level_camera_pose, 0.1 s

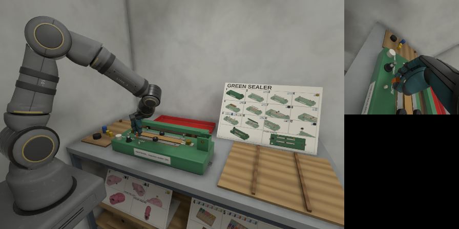R -156 326 673, -3 100 5, -61 -6 79, 8, tips 13 28 104, 20 50 105, 5 47 105. Base. Camera 437, -1 34 94, 100 3 0
R461582418497600505439494579008t500500500i500500500m500500500 B500500500

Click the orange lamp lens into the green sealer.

R462586417497600504439495579000t501511496i499493498m500495498
